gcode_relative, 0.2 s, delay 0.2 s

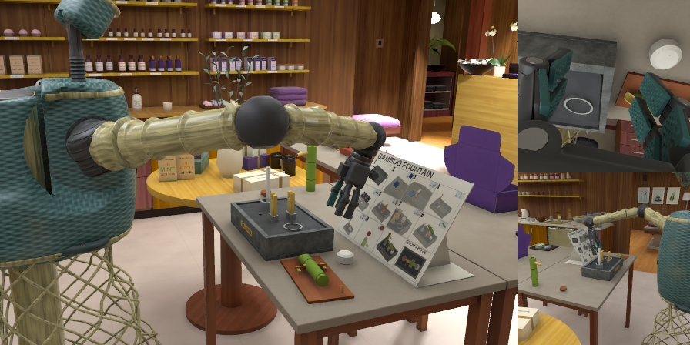R 731 -406 132, -34 10 -93, -26 -97 0, 74. Base. Camera -35 -1578 606, 38 89 -26, 92 -39 0

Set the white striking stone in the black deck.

G91 G1 X-12.7 Y-30.2 Z-14.3 A-2.2 B-6.0 C-3.1 S73.9
